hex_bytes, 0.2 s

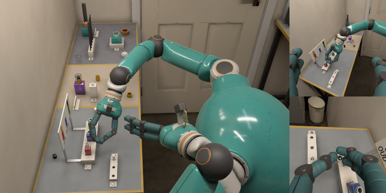R -159 831 723, -30 69 -66, -94 -32 10, 2, tips 0 -9 145, 12 5 145, -12 15 147. L 28 563 560, -45 33 83, 89 17 42, 126, tips 0 75 145, 12 -74 147, -12 -74 147. Base. Camera 937, 0 66 75, 100 0 0

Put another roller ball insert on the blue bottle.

75E9F16C35DC6F4A37FFE800800800800800800800800800800800800800800800000800800800800800800800800800800800800
